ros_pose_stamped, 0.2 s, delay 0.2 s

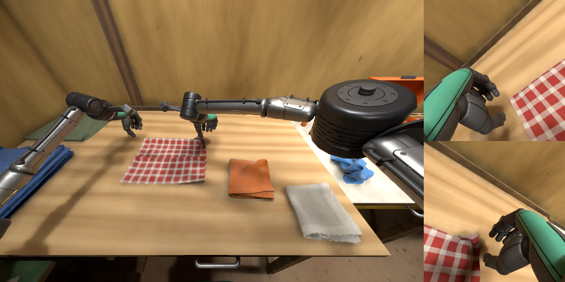R 641 38 891, 10 -3 -99, 95 -28 10, 30, tips 15 24 124, 21 69 125, 4 69 125, -12 70 122, -28 72 109. L 646 325 896, 9 0 -100, -99 10 -9, 30, tips 15 -24 124, 21 -69 125, 4 -70 125, -13 -70 122, -28 -72 109. Base. Head 0 32. Camera 165 0 1262, 75 0 -66, 0 -100 0
right_pose: {position: {x: 0.6414, y: 0.0376, z: 0.8909}, orientation: {x: 0.800, y: 0.598, z: 0.029, w: 0.041}}
right_gripper: {position: 0.0299}
right_thumb: {thumb_x: 0.0147, thumb_y: 0.0243, thumb_z: 0.1243}
right_index: {index_x: 0.0214, index_y: 0.0692, index_z: 0.1252}
right_middle: {middle_x: 0.0041, middle_y: 0.0693, middle_z: 0.1251}
right_ring: {ring_x: -0.0125, ring_y: 0.0697, ring_z: 0.1217}
right_little: {little_x: -0.0276, little_y: 0.0715, little_z: 0.1092}
left_pose: {position: {x: 0.6458, y: 0.3246, z: 0.8958}, orientation: {x: -0.670, y: 0.741, z: -0.031, w: 0.032}}
left_gripper: {position: 0.0302}
left_thumb: {thumb_x: 0.0145, thumb_y: -0.0242, thumb_z: 0.1241}
left_index: {index_x: 0.0211, index_y: -0.0691, index_z: 0.1249}
left_middle: {middle_x: 0.0038, middle_y: -0.0696, middle_z: 0.1249}
left_ring: {ring_x: -0.0128, ring_y: -0.0698, ring_z: 0.1217}
left_little: {little_x: -0.0277, little_y: -0.0715, little_z: 0.1089}
base: {forward: 0.0000, left: 0.0000, turn_left: 0.000}
head: {pan: 0.001, tilt: 0.551}

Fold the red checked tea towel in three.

right_pose: {position: {x: 0.6489, y: 0.0380, z: 0.8938}, orientation: {x: 0.806, y: 0.589, z: 0.031, w: 0.044}}
right_gripper: {position: 0.0301}
right_thumb: {thumb_x: 0.0148, thumb_y: 0.0238, thumb_z: 0.1243}
right_index: {index_x: 0.0214, index_y: 0.0693, index_z: 0.1251}
right_middle: {middle_x: 0.0041, middle_y: 0.0690, middle_z: 0.1251}
right_ring: {ring_x: -0.0124, ring_y: 0.0694, ring_z: 0.1217}
right_little: {little_x: -0.0276, little_y: 0.0717, little_z: 0.1092}
left_pose: {position: {x: 0.6537, y: 0.3268, z: 0.8988}, orientation: {x: -0.669, y: 0.741, z: -0.032, w: 0.033}}
left_thumb: {thumb_x: 0.0147, thumb_y: -0.0241, thumb_z: 0.1240}
left_index: {index_x: 0.0211, index_y: -0.0692, index_z: 0.1249}
left_middle: {middle_x: 0.0038, middle_y: -0.0696, middle_z: 0.1248}
left_ring: {ring_x: -0.0127, ring_y: -0.0699, ring_z: 0.1216}
left_little: {little_x: -0.0277, little_y: -0.0717, little_z: 0.1089}
base: {forward: 0.0001, left: 0.0002, turn_left: 0.000}
head: {pan: 0.000, tilt: 0.553}
